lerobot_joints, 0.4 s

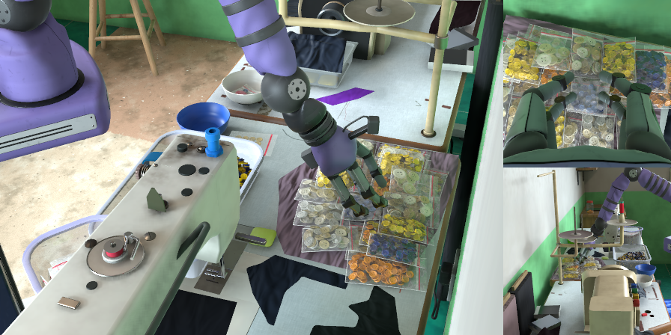R joints 42 53 -6 102 -54 -15 134, 518 -434 799, 49 -30 -82, -52 -86 0, 36, tips 18 -26 147, 18 26 147, -18 26 147, -18 -26 146. Torso joints 542. Camera 6 -1165 1532, 30 74 -60, 91 -41 -5
{"j1.pos": 42.4, "j2.pos": 52.7, "j3.pos": -6.1, "j4.pos": 102.1, "j5.pos": -54.4, "j6.pos": -15.5, "j7.pos": 133.8, "grip.pos": 28, "thumb_x.pos": 18.4, "thumb_y.pos": -26.2, "thumb_z.pos": 146.9, "index_x.pos": 18.4, "index_y.pos": 25.7, "index_z.pos": 146.8, "middle_x.pos": -18.4, "middle_y.pos": 26.1, "middle_z.pos": 146.6, "ring_x.pos": -18.4, "ring_y.pos": -25.8, "ring_z.pos": 146.5, "t1.pos": 541.6}

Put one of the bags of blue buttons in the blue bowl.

{"j1.pos": 41.9, "j2.pos": 53.2, "j3.pos": -6.8, "j4.pos": 102.1, "j5.pos": -53.4, "j6.pos": -16.1, "j7.pos": 133.2, "grip.pos": 28, "thumb_x.pos": 18.4, "thumb_y.pos": -26.3, "thumb_z.pos": 146.9, "index_x.pos": 18.4, "index_y.pos": 25.8, "index_z.pos": 146.8, "middle_x.pos": -18.4, "middle_y.pos": 26.2, "middle_z.pos": 146.5, "ring_x.pos": -18.4, "ring_y.pos": -25.5, "ring_z.pos": 146.4, "t1.pos": 541.6}
